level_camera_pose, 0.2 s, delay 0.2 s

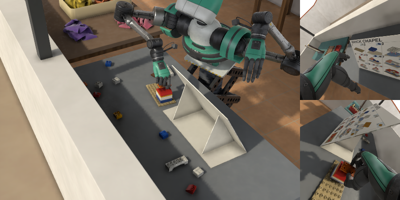R 78 1100 1471, -1 100 1, 36 1 -93, 16, tips 17 25 107, 17 67 107, 6 45 63, -10 42 56, -22 42 51. L 411 853 1248, 0 100 0, 31 0 95, 96, tips 15 12 123, 21 -106 124, 4 -106 125, -13 -107 122, -28 -104 102. Base. Camera 1189, 0 63 78, 100 0 0
R519775618499600501536501407016t500500500i500500500m500500500r500500500l500500500 L603713562500600500531500595096t500500500i500500500m500500500r500500500l500500500 B500500500

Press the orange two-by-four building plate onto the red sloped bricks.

R520777618500600501535501406001t501512495i502488495
